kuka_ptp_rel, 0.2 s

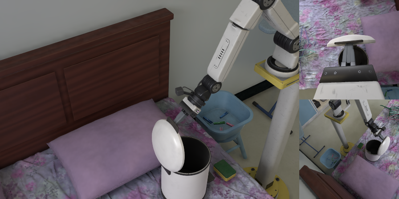R joints 1 36 120 2 -26 -1, 631 -10 977, 77 -3 -64, -3 -100 0, 0. Camera 1216 768 1961, -38 -64 -67, -85 53 -2

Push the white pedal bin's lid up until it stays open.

PTP_REL {A1 0.26, A2 2.55, A3 -6.68, A4 -0.35, A5 4.73, A6 0.22}
GRIP(0.2)
